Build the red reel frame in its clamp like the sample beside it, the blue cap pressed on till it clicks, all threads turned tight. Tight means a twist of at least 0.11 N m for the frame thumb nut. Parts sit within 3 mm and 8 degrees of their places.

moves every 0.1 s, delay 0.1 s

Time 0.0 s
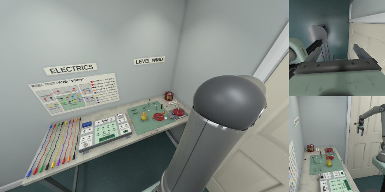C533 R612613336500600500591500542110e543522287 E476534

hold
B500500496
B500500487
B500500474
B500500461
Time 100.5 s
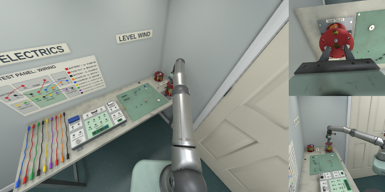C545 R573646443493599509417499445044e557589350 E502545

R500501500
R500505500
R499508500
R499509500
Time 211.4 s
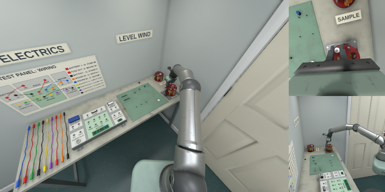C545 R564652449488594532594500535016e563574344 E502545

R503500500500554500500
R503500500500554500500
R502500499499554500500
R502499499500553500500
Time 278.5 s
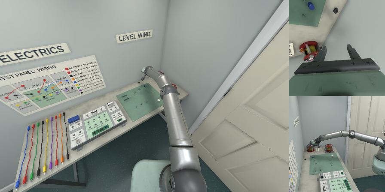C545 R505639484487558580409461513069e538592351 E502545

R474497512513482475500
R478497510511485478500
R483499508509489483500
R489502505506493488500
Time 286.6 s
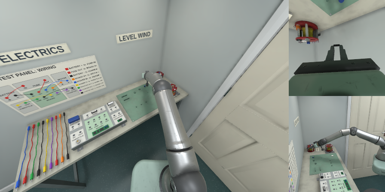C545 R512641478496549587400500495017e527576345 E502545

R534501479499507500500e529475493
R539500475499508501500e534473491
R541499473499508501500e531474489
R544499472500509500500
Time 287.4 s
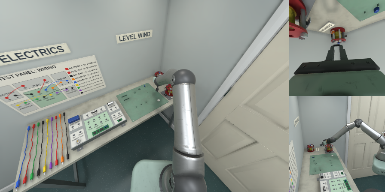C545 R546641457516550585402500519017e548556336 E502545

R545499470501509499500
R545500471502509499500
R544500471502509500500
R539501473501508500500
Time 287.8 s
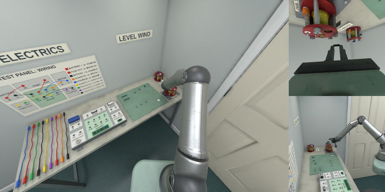C545 R566641444528549583405500532017e557549330 E502545

R532504478501507499500
R523507485501505499500
R511510492
R503510498
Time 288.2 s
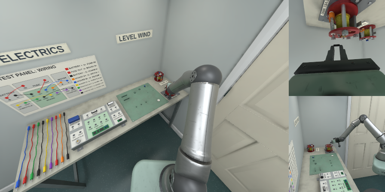C545 R580642434537547580409500542017e562547327 E502545

R499506501
hold
R500500500
hold
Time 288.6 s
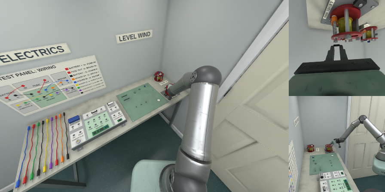C545 R581645433537547580409500542017e563548328 E502545

R500502500
R501506499
R501510499
R501510500
R500508500
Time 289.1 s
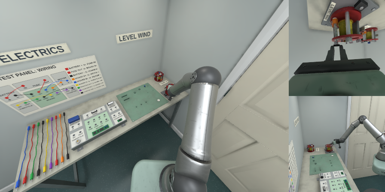C545 R581647433537547580409500542017e564550329 E502545

R500506500
R500505500
R500503500
hold
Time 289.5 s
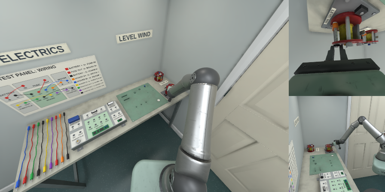C545 R581650433537547580409500542017e565552330 E502545

hold
R500500500500500500510
R500500500500500500508
hold
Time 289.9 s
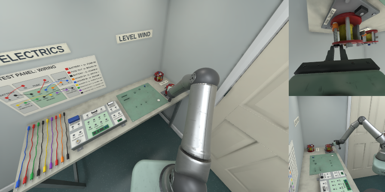C545 R581650433537547580409500542027e565552330 E502545

hold
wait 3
R500491500
R499482499500501502500
R493481498496505511500
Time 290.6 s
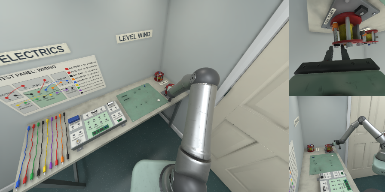C545 R581648433537547580409500542025e564549328 E502545

R485486499492509520500
R482494498492510521500
R484501497493509518500
R486505496493509517500
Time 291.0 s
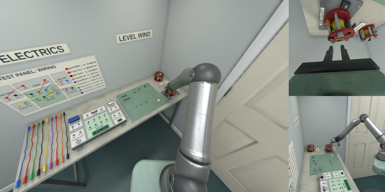C545 R576643432533562571416484552025e558544325 E502545

R484505496493510517510e507500499
R480507493490514520500e530506499
R477510488487517523500e536510501
R470511484485520525500
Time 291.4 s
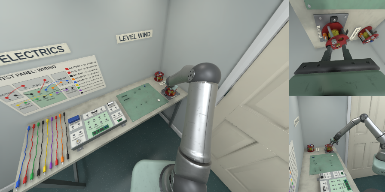C545 R567646430523580555437469571035e564546325 E502545

R467511482483522525500
R466513480481524524500
R465514479479525522500
R465520479479525518500
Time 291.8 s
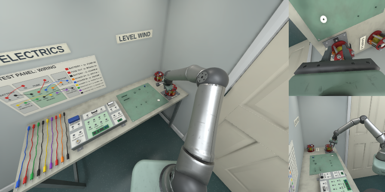C545 R555650423508595531471473592035e570551328 E502545

R468527480480523515500
R478531485485516510500
R490532492492508505500
R496526497497503502500
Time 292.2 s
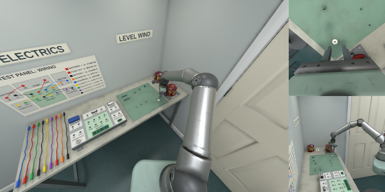C545 R541662414490600502507499600035e570563337 E502545

R499517499
R501509500
hold
hold
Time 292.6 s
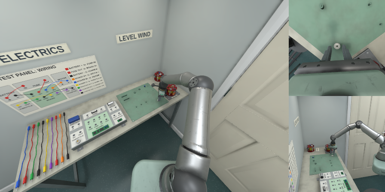C545 R541669414489599501509500600035e570566338 E502545

hold
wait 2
R500499500
hold
hold
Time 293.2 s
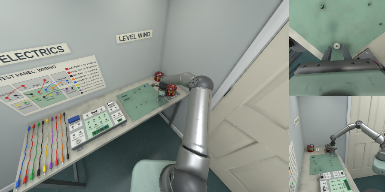C545 R541669414489599501509500600035e570566338 E502545

hold
R500506500
R500512500
R500512500
R500509500
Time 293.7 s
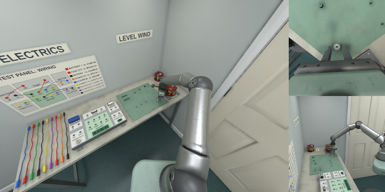C545 R541671414489599501509500600035e570567339 E502545

R500505500
R500502500
hold
R500500500500501500465
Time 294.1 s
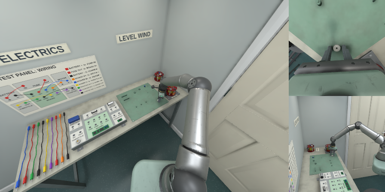C545 R541674414489599501509500600035e570568340 E502545

hold
hold
hold
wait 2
R500492500
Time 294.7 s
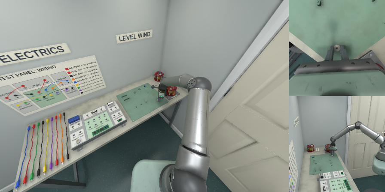C545 R541674414489599501509500600021e570568339 E502545

R501483500
R505473503500505499500
R512466508500511499500
R521465513499520499500
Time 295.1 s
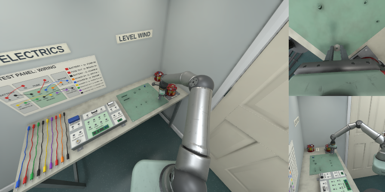C545 R542665415490600502515500599021e570565337 E502545

R530468518499528499500
R533473521500532499500
R535476522500534499500
R536479523501534500500
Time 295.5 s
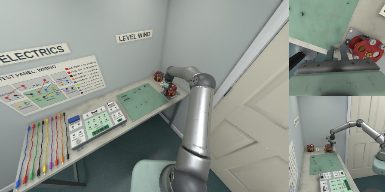C545 R558650424493600505560500580021e569562336 E502545

R536483523501534500500
R534487521501532500500
R531491520501530500500
R526497516501524500500
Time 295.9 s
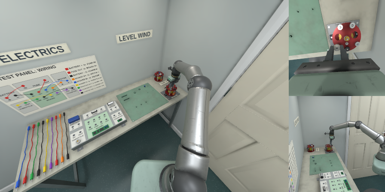C545 R571644433496600508589500546021e569566339 E502545

R518504512501518501500
R509508506501510500500
R503510502
R500506500
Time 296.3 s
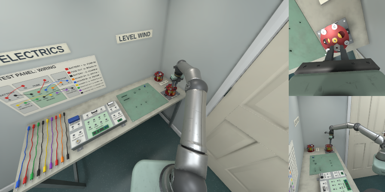C545 R577646437497599510597500525021e569573342 E502545

hold
hold
hold
R499504500
R499508500
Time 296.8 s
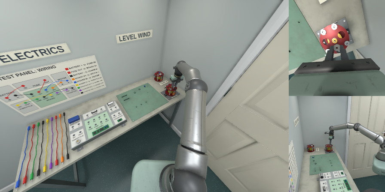C545 R578647437498599510597500525021e569573342 E502545

R500508500
R500507500
R500506500
R500505500
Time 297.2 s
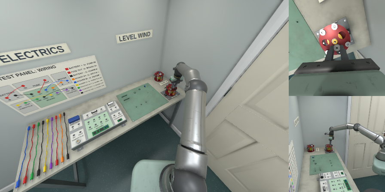C545 R577651437498599510597500525021e569575343 E502545

R500503500
hold
hold
R500500500500500500510
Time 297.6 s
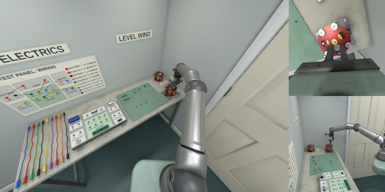C545 R577652437498599510597500525021e570575343 E502545

R500500500500500500508
hold
hold
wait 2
R500491500
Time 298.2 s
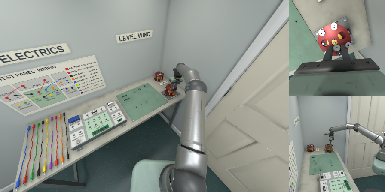C545 R577652437498599510597500525029e570575343 E502545

R497484501500499501500
R483484508503496503500
R467491516506494506500
R456497520508492507500
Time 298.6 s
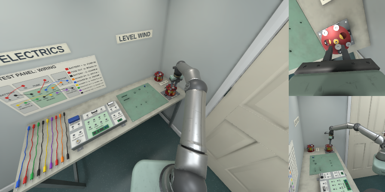C545 R574647438495599512596501528029e569574342 E502545

R453501522509490507500e494508505
R451503523510490507500
R452503524511490508500
R451503523511490508500
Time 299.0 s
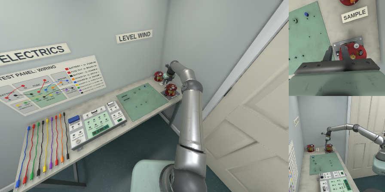C545 R551647449480595525590507544029e564578345 E502545

R452505523511491507500
R451506522512491506500
R452506522513491506500
R452508522513491506500
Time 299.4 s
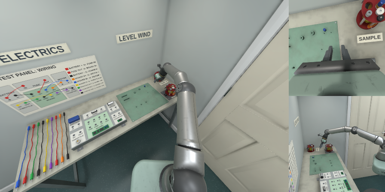C545 R530649459466587537582507557029e558585349 E502545

R453511521513491506500
R457517519512492505500
R464522516511494504500
R476526511508496503500
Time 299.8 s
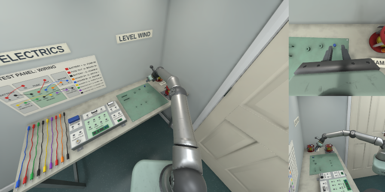C545 R510655467455576546573502568029e551598352 E502545

R488525506504498502500
R496520502502499501500
R498514500
R500507500
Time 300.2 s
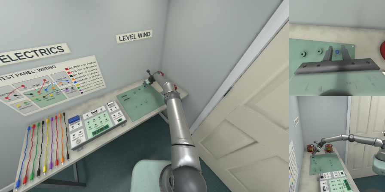C545 R505664469451572549571500571029e549605353 E502545

hold
hold
hold
R500507500
R500514500
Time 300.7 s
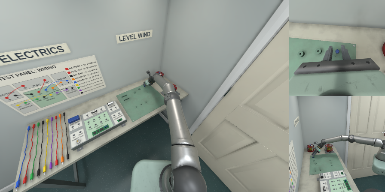C545 R505666469451572549571500571029e549606353 E502545

R500516500
R500512500
R500506500
hold
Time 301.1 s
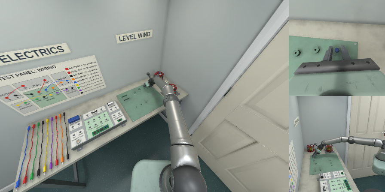C545 R505672469451572549571500571029e548611353 E502545

hold
R500500500500500500472
hold
hold
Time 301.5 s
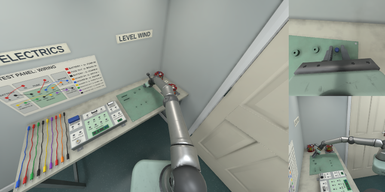C545 R505672469451572549571500571015e548611353 E502545

hold
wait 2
R500490500
R503480499
R518475494499504500500
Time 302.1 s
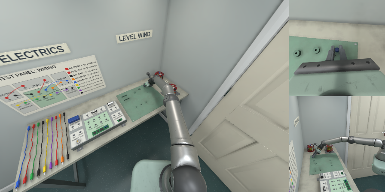C545 R505668469451572550571500571015e549607353 E502545

R534475488498507499500
R545476483499509499500
R547479481499510499500
R548481481499511500500
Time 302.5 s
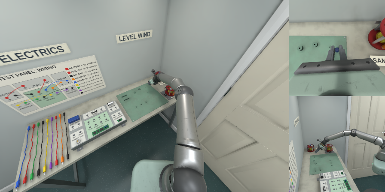C545 R520659464458573554578500562015e561590349 E502545

R549481481499511500500
R549481481499510499500
R549481481499510499500
R548482481500510500500
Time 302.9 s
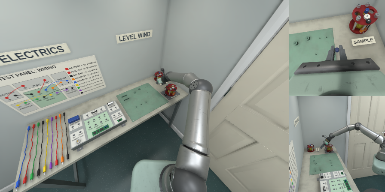C545 R545649455469574560589500546015e576569338 E502545

R549482481501510500500
R548483481501511500500
R546485482501510501500
R540490484501508501500
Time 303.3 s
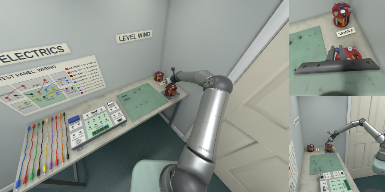C545 R563642447478573565594499533015e582560330 E502545

R532496488501507500500
R516505494500504500500
R505510498
R501508500
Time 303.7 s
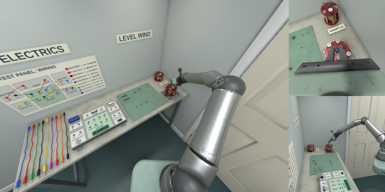C545 R574643443482572567597500526015e587557324 E502545

hold
hold
R499505501
R498509501
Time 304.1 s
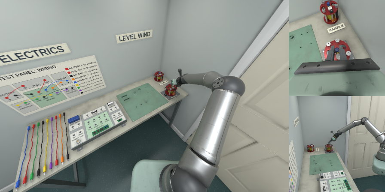C545 R575643443482572567597500526015e587557324 E502545

R499510500
R500508500
R500506500
R500506500
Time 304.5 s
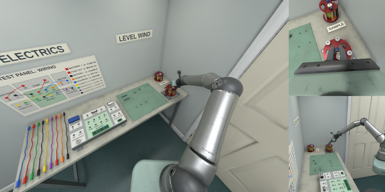C545 R574648443482572567597500526015e588559326 E502545

hold
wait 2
R500503500
R500505500
R500506500
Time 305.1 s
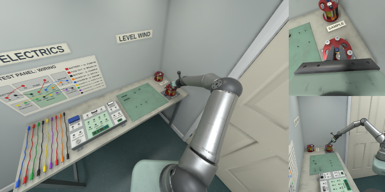C545 R574649443482572567597500526015e588560326 E502545

R500508500
hold
hold
hold
